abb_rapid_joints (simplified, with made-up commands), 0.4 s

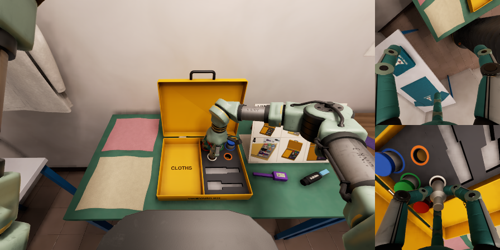R joints 80 25 -103 86 -123 86 98, 528 -125 100, 0 0 -100, -51 86 0, 26, tips 0 -19 146, 19 11 146, -20 11 146. L joints 128 -8 72 90 -4 140 121, 327 453 597, 0 0 -100, 0 -100 0, 142, tips 0 82 147, 71 -41 147, -71 -41 147. Torso joints 490. Base. Head 0 46. Camera 108 0 707, 69 0 -72, 0 -100 0
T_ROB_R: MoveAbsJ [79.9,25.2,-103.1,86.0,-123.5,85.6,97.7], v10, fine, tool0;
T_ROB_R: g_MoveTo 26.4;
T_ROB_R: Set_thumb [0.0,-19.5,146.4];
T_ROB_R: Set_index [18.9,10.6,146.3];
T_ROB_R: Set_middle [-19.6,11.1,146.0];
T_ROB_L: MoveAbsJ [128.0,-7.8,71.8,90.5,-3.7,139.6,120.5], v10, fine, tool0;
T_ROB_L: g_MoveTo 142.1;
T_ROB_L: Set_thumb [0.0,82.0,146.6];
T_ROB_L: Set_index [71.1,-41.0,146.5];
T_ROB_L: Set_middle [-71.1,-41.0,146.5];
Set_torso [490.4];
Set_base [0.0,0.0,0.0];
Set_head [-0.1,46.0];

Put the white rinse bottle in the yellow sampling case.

T_ROB_R: MoveAbsJ [78.6,24.9,-103.2,84.7,-123.9,84.5,97.6], v30, fine, tool0;
T_ROB_R: g_MoveTo 10.9;
T_ROB_R: Set_thumb [0.0,-10.7,142.3];
T_ROB_R: Set_index [8.0,5.8,142.0];
T_ROB_R: Set_middle [-8.1,4.7,140.4];
Set_base [0.0,0.1,0.0];
Set_head [0.0,45.9];
